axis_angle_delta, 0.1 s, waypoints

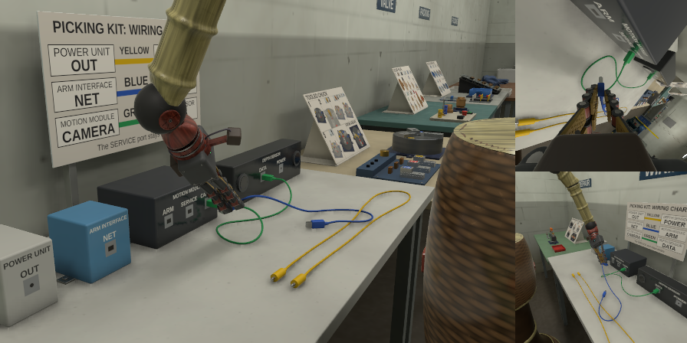R 610 -121 101, -3 -68 -73, 53 -63 57, 13. Base. Camera 95 666 405, 48 -84 -25, -87 -50 1

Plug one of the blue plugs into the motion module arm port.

position: 2.4 5.1 -1.8; rotation: -0.75 -0.65 -0.08 27.0; gripper: 0.0
base: 0.0 0.0 0.0
